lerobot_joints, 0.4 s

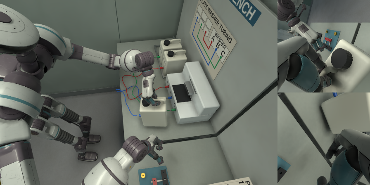R joints 69 65 -53 118 61 -59 -59, 705 -299 1008, 67 -31 -68, 5 93 -37, 31, tips 24 23 135, 24 94 137, 9 55 92. L joints 64 23 -32 113 65 -84 -59, 681 -24 1085, 53 -15 -83, 26 97 -1, 0, tips 26 -46 152, 30 -62 153, 7 -64 156. Torso joints 502. Base. Camera 589 -512 1894, -1 56 -83, 100 1 -1
{"right_j1.pos": 69.2, "right_j2.pos": 64.5, "right_j3.pos": -53.3, "right_j4.pos": 117.9, "right_j5.pos": 61.3, "right_j6.pos": -58.6, "right_j7.pos": -58.9, "right_grip.pos": 26, "right_thumb_x.pos": 23.9, "right_thumb_y.pos": 23.2, "right_thumb_z.pos": 135.3, "right_index_x.pos": 24.1, "right_index_y.pos": 93.6, "right_index_z.pos": 136.5, "right_middle_x.pos": 8.9, "right_middle_y.pos": 54.7, "right_middle_z.pos": 92.5, "left_j1.pos": 63.5, "left_j2.pos": 22.6, "left_j3.pos": -32.3, "left_j4.pos": 113.3, "left_j5.pos": 64.9, "left_j6.pos": -84.1, "left_j7.pos": -58.9, "left_grip.pos": 0, "left_thumb_x.pos": 26.5, "left_thumb_y.pos": -46.3, "left_thumb_z.pos": 152.4, "left_index_x.pos": 30.4, "left_index_y.pos": -62.3, "left_index_z.pos": 152.7, "left_middle_x.pos": 6.5, "left_middle_y.pos": -63.8, "left_middle_z.pos": 155.5, "t1.pos": 501.9, "forward.pos": 0.0, "left.pos": 0.0, "turn_left.pos": 0.0}

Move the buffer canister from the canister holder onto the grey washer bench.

{"right_j1.pos": 69.2, "right_j2.pos": 64.7, "right_j3.pos": -53.3, "right_j4.pos": 118.3, "right_j5.pos": 61.1, "right_j6.pos": -58.6, "right_j7.pos": -58.6, "right_grip.pos": 26, "right_thumb_x.pos": 23.9, "right_thumb_y.pos": 23.0, "right_thumb_z.pos": 135.3, "right_index_x.pos": 23.9, "right_index_y.pos": 94.1, "right_index_z.pos": 136.3, "right_middle_x.pos": 8.9, "right_middle_y.pos": 54.7, "right_middle_z.pos": 92.6, "left_j1.pos": 63.8, "left_j2.pos": 23.1, "left_j3.pos": -32.0, "left_j4.pos": 113.9, "left_j5.pos": 65.4, "left_j6.pos": -85.0, "left_j7.pos": -58.1, "left_grip.pos": 0, "left_thumb_x.pos": 24.8, "left_thumb_y.pos": -69.5, "left_thumb_z.pos": 142.9, "left_index_x.pos": 28.8, "left_index_y.pos": -50.0, "left_index_z.pos": 147.4, "left_middle_x.pos": 6.9, "left_middle_y.pos": -52.9, "left_middle_z.pos": 149.6, "t1.pos": 502.6, "forward.pos": 0.1, "left.pos": 0.1, "turn_left.pos": 0.0}
